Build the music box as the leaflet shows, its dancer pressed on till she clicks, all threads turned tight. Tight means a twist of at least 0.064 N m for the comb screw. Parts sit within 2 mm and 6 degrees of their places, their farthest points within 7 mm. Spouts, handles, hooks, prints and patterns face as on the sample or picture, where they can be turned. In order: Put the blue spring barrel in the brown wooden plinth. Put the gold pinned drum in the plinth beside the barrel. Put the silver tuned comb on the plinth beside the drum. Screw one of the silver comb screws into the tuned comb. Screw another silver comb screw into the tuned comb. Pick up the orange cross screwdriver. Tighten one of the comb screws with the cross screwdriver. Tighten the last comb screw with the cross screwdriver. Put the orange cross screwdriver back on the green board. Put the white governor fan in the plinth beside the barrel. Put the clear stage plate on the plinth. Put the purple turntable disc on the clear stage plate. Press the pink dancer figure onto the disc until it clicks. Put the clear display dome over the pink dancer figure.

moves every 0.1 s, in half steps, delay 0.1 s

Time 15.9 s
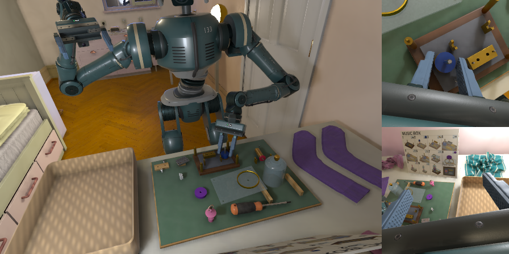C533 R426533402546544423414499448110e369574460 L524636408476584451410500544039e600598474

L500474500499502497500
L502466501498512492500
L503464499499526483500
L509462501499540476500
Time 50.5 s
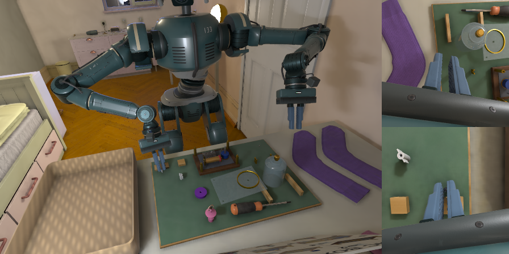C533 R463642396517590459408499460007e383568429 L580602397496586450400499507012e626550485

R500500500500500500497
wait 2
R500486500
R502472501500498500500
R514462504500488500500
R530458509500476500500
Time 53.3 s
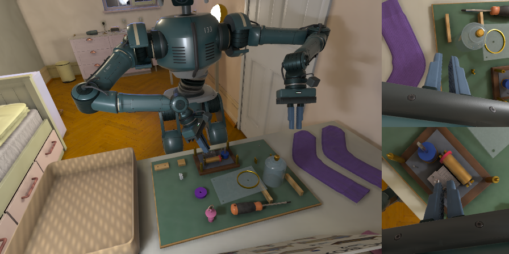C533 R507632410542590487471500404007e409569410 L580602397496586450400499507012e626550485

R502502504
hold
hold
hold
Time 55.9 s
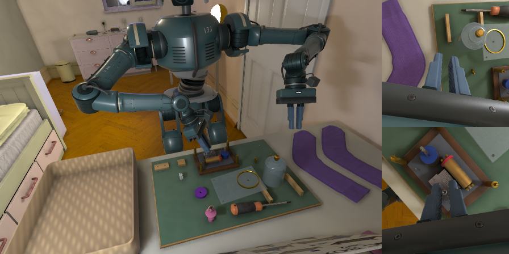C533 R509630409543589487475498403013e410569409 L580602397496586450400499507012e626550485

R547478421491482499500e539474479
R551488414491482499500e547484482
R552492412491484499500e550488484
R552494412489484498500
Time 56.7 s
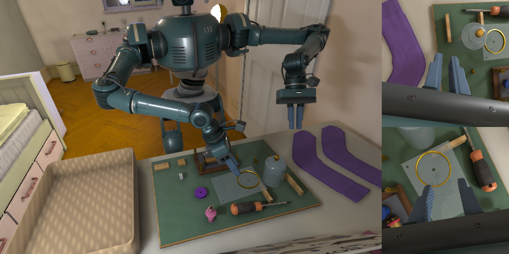C533 R530625373547587487499485401039e431563402 L580602397496586450400499507012e626550485

R551508417490482496500
R542520427490484496500
R532532444492486498500
R518534471494490499500
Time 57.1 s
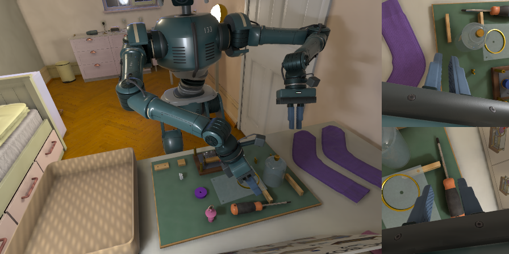C533 R540628356551585488511479403039e449566403 L580602397496586450400499507012e626550485

R505528491
R498518499
hold
hold
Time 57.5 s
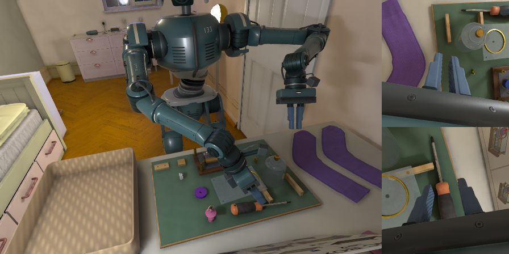C533 R542633353552585488514477404039e455569406 L580602397496586450400499507012e626550485

hold
R500508500
R502518501
R501524503
R499526502
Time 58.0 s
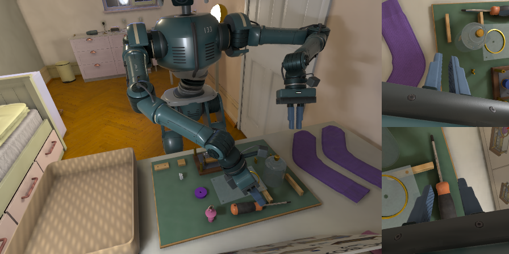C533 R542635354551585487514477404039e456570406 L580602397496586450400499507012e626550485

R500528500
R500528500
R500524500
R500518500
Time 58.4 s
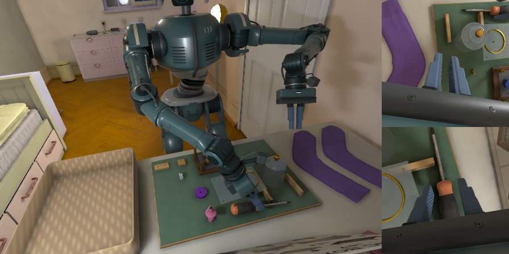C533 R542640354551585488514477404039e458573408 L580602397496586450400499507012e626550485

R500510500
R500504500
hold
R500500500500500500477
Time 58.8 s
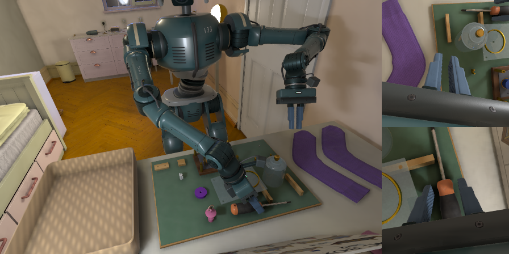C533 R542643354552585488514477404039e459575408 L580602397496586450400499507012e626550485

hold
hold
hold
hold
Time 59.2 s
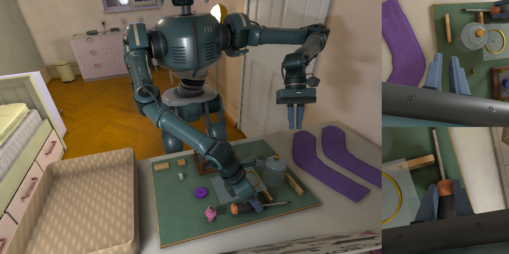C533 R542643354552585488514477404024e459575408 L580602397496586450400499507012e626550485

hold
hold
R500500500500500500490
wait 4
R500488500 L500500500500500500535
R500474500500498500500
R499458502501490506500
R500448504501480510500
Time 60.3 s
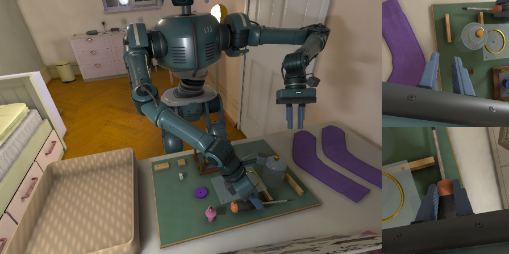C533 R541640354551585488516477404024e458573408 L580602397496586450400499507026e626550485

R498436508500464519500
R492428509499452525500
R488420512496446530500
R487418513493442531500
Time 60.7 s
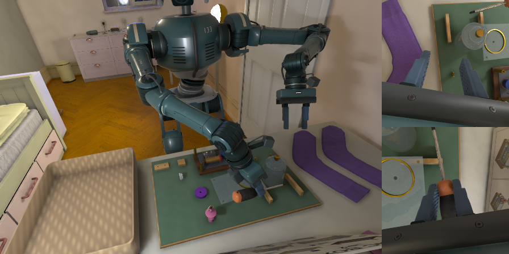C533 R540625355539592501546482413024e464564407 L580602397496586450400499507047e626550485

R482420515488442530500
R479424515485442528500 L498500499500498500500
R475428518483440527500 L491494499502496501500
R473430521480440525500 L481488500504494505500
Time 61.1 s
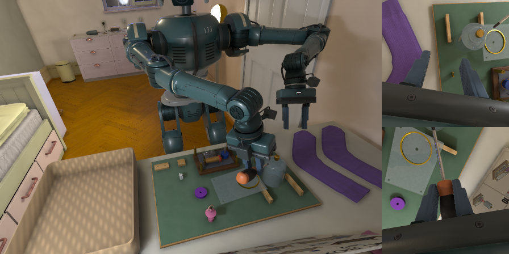C533 R536608358516599504581489443024e473552408 L579602397497586450400499506047e626550485

R467436522476442523500 L462476500507488507500
R463442526474442519500 L444466499513484510500
R458448533473442516500 L430456499515478514500
R454456540473442514500 L422452501517474515500
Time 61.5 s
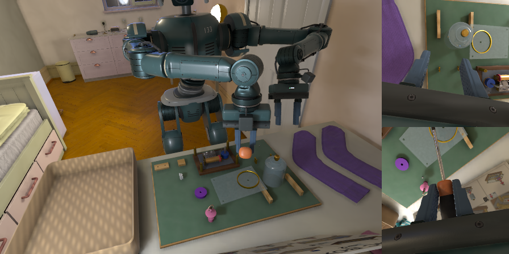C533 R529595363501599489599497485024e463542404 L570596397495590456400493496047e624549478

R448466550470442510500 L416450502518474516500
R444472557470442507500 L416448500518474516500
R443474561470442503500 L416448500518474516500e452470428
R445476562469442500500 L415448501518474516500e451466435
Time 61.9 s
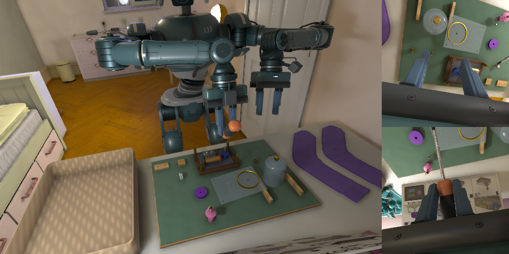C533 R517587374504594467596506528024e443534401 L552585397492594467405483475047e616545463

R448478562470440496500 L415446501518472516500
R449478560470440491500 L416448500520472517500
R453484558471442489500 L414448499520474517500
R459490555473444486500 L413448500518474516500
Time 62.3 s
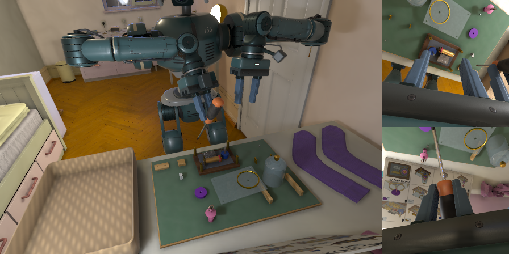C533 R506582387526584453575513565024e419531404 L534574398486597479415477453047e605539449

R470500545478448486500e402520541 L415448501517474518500
R479508534482458487500 L417448501517474518500
R490514520487472490500 L426454499515476514500
R496516510494482494500 L437462499514480511500
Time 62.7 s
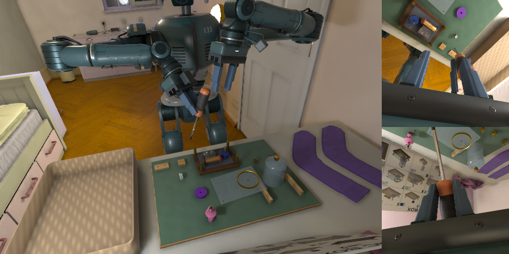C533 R500582396551573454550518585024e398535413 L516562398477597488429475435047e592533440

L456472499509486508500
L474484500506492506500
L488492500502496504500
hold
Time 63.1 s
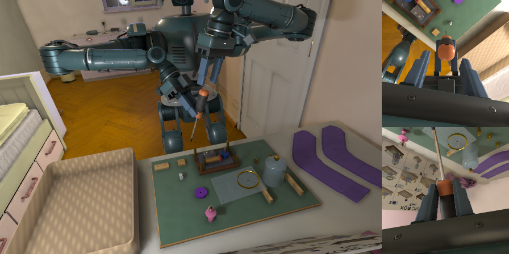C533 R500584396554571456545519587024e395538415 L507557398473596493436476427047e584530436

hold
hold
R500500500498500499500 L497510501
L494522499
L489536498
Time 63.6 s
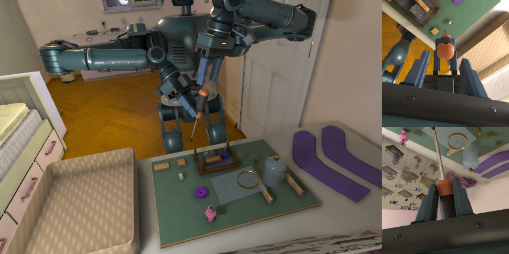C533 R500584396555571456546519587024e395538415 L507558398472596492437476427047e584530436

L488544497499502502500
L488548497
L488546497
L489536498
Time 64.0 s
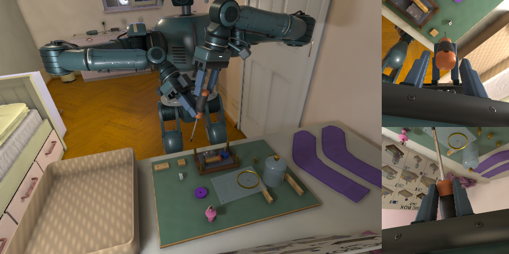C533 R500584396555571456546519587024e395538415 L504566397472596492436475427047e583535435

L491528499499500502500
L496514500
hold
hold
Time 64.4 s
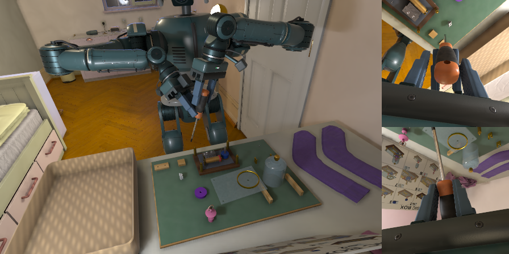C533 R500584396555571456546519587024e395538415 L502573397471595492436474427047e583538434

L500500500500500500460
L500500500500500500460
L500500500500500500460
L500500500500500500465
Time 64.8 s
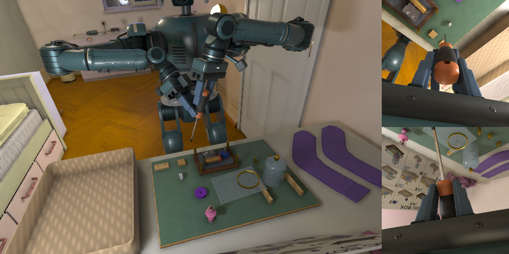C533 R500584396555571456546519587024e395538415 L502573397471595492436474427031e583538434

hold
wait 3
R500500500500500500518
hold
hold
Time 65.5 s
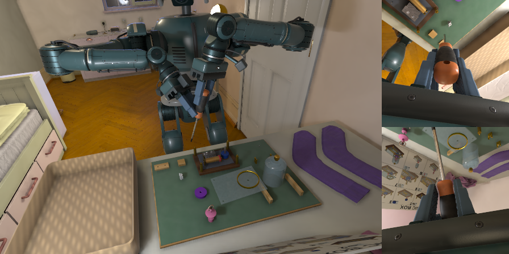C533 R500584396555571456546519587031e395538415 L502573397471595492436474427030e583538434

hold
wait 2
R496496502
R490488508
R474476515
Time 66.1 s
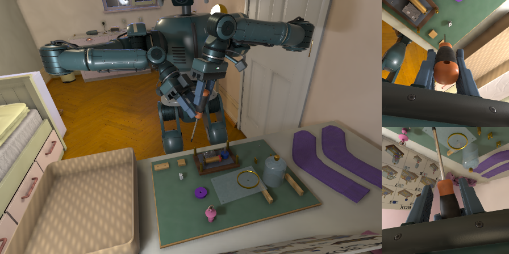C533 R500584397555571456546519587042e394538415 L502573397471595492436474427030e583538434

R453468518
R450476516510510495500 L502502504501502498500
R465492507528528489500 L505504510501504494500
R478504498540542485500 L512512519501508487500
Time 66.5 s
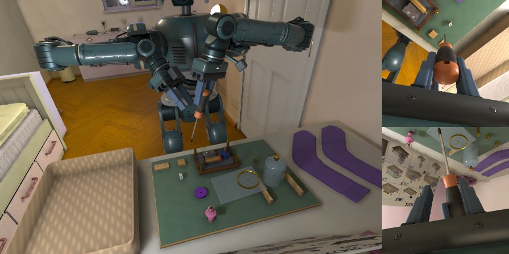C533 R491578400555571456548516586042e386537422 L502573397471596492436475428030e583538434

R482508496544546482500 L519520530501514479500
R482510498544546482500 L522526537503520476500
R482510498544546485500 L523530540505522473500
R482512496544546485500 L520532536504520474500
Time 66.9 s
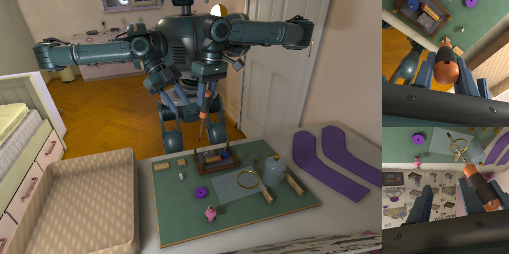C533 R487580400550578462574484566042e384538424 L506577403484599495426485434030e582536434

R482512496544546482500e487500513 L516530531504516479500
R480512495542546481500e485500517 L513530525504512486500
R480512495543546484500e487506513 L512534519
R479514492544546482500 L506538513
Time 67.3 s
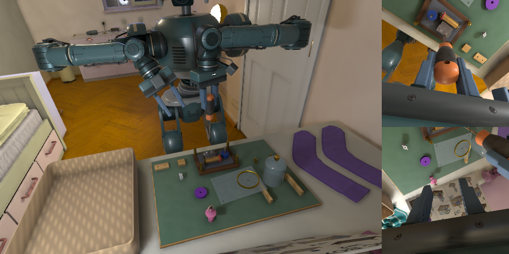C533 R483582399548583471587459527042e382538426 L510584410500600499417499444030e580536433

R479514492544546482500 L503542507
R478512494543546484500 L501538503
R481512493543546484500 L499532502
R481512493544546482500 L500522500
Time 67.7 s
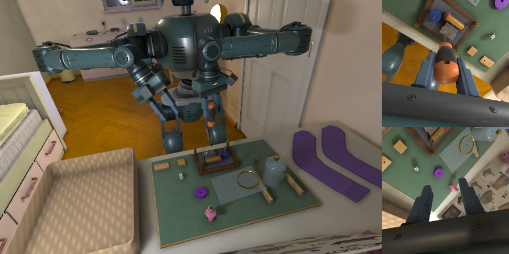C533 R478585397550584482582447481042e378541430 L511592411500600500417500444030e582541433

R479514492544546482500
R479512492543546484500
R481512493543546484500
R482512491544546482500
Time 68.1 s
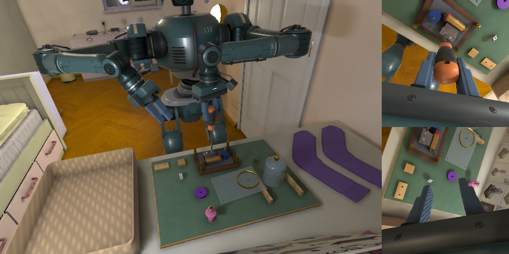C533 R474588395556582490561451438042e375544434 L511595411500600500417500444030e582542433

R480512490544546482500
R480512490543546484500
R480510490541546483500
R482510491540544485500
